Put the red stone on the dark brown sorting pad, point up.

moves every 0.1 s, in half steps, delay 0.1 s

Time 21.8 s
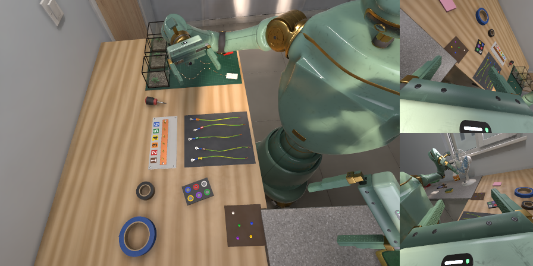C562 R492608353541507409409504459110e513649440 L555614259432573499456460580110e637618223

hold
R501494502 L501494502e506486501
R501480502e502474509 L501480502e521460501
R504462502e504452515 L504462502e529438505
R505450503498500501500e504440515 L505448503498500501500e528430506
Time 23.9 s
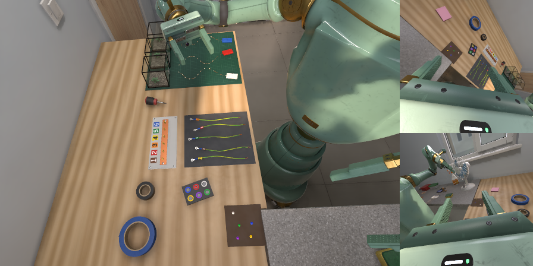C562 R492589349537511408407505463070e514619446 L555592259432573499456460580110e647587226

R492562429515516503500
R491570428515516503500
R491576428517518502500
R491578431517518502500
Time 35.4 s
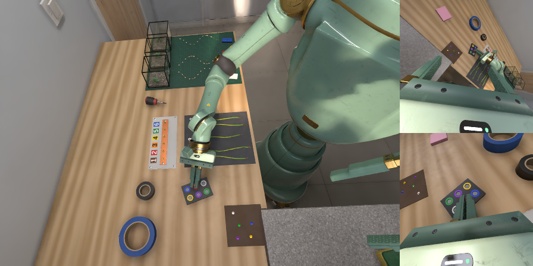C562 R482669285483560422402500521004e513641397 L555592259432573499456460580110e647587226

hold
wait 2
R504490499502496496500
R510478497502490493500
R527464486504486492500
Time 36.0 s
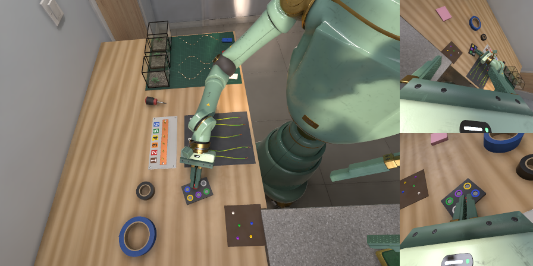C562 R482669285484560422402501520005e513641397 L555592259432573499456460580110e647587226

R547460473505484491500
R570464457504484489500
R589474447504484489500
R598484443504484489500e512504442
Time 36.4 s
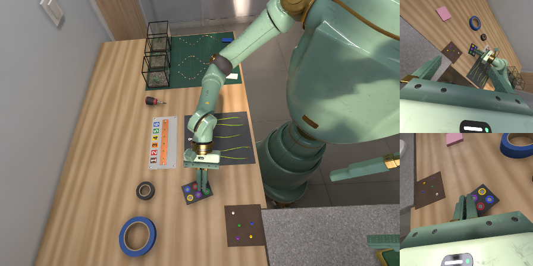C562 R492661280497563423401507510005e509637392 L555592259432573499456460580110e647587226

R599494441504484489500e520506438
R597510446506482488500e525506439
R591520448504482489500e528504442
R574530459504484489500
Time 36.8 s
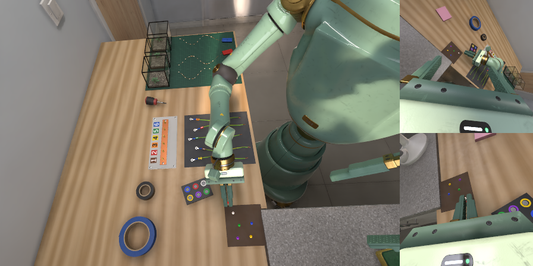C562 R512661268511566426401515498005e513638380 L555592259432573499456460580110e647587226

R554536472504486489500
R533534487503488490500
R516526495501490492500
R507514499
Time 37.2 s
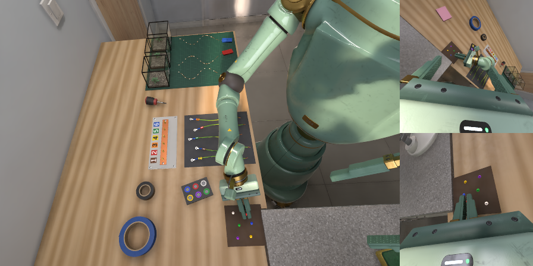C562 R525668261524567429403522488005e518639372 L555592259432573499456460580110e647587226

hold
hold
hold
hold
R498502501
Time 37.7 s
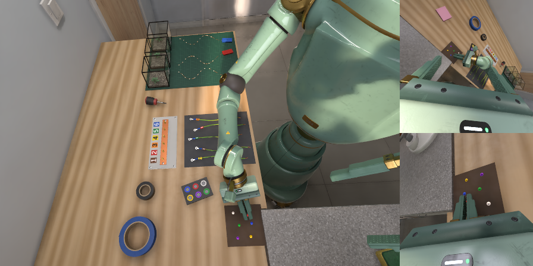C562 R526670261527566430404524486005e519639371 L555592259432573499456460580110e647587226

hold
R500504500
R500504500
R501504502
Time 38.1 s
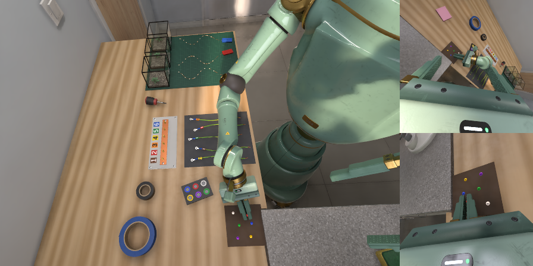C562 R525670261527566430404524486005e519639371 L555592259432573499456460580110e647587226

R500500500
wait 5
R501500502500500500512
hold
hold
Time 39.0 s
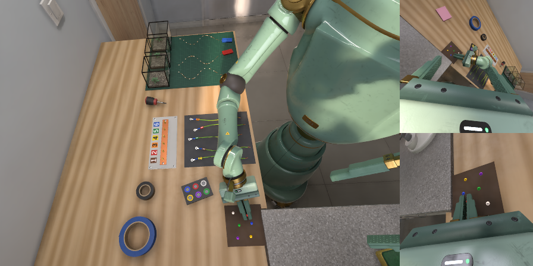C562 R525670261527566430404524486006e519639371 L555592259432573499456460580110e647587226

hold
R497502500
R497502500501500502500
hold
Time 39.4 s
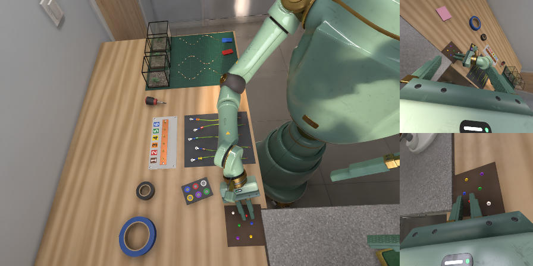C562 R526670261527566430404524485016e519639371 L555592259432573499456460580110e647587226

R497496500
R498486504500500500534
R498458514
R496436531
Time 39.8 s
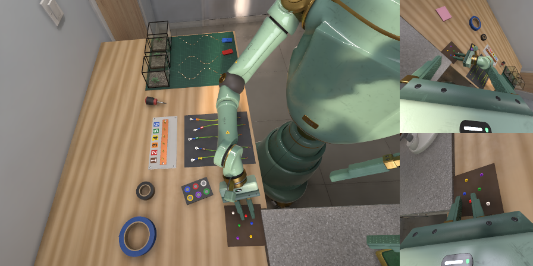C562 R525668261527566430404524485037e518639371 L555592259432573499456460580110e647587226

R492434555
R490446567
R493468546
hold
